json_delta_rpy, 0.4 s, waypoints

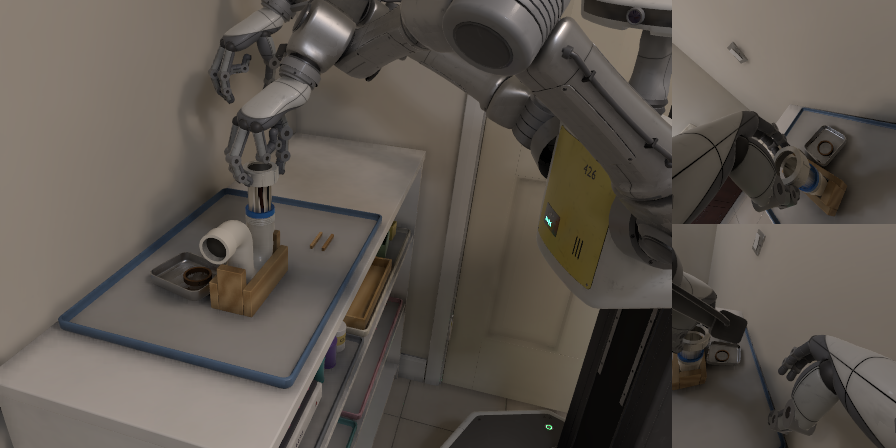R 687 -187 282, 0 1 -100, 94 35 1, 53, tips 13 16 134, 26 86 136, 6 86 136, -11 43 72. L 655 4 207, 0 0 -100, -77 -64 0, 50, tips 13 -17 134, 27 -84 135, 7 -83 135, -11 -47 60. Camera 604 825 539, -8 -88 -46, -100 7 4

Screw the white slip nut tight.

{"right": {"position": {"x": 0.3, "y": 0.1, "z": -0.2}, "grip": 0.52, "thumb": {"thumb_x": 0.3, "thumb_y": 0.0, "thumb_z": 0.0}, "index": {"index_x": 0.0, "index_y": -0.5, "index_z": 0.0}, "middle": {"middle_x": 0.0, "middle_y": -0.2, "middle_z": -0.1}, "ring": {"ring_x": 0.0, "ring_y": 0.0, "ring_z": -0.8}}, "left": {"position": {"x": -0.4, "y": 0.4, "z": -35.3}, "grip": 0.34, "thumb": {"thumb_x": 2.0, "thumb_y": -22.0, "thumb_z": -4.0}, "index": {"index_x": -2.6, "index_y": 12.1, "index_z": -2.0}, "middle": {"middle_x": -0.5, "middle_y": 7.2, "middle_z": -1.9}, "ring": {"ring_x": 0.0, "ring_y": -0.1, "ring_z": 0.0}}}
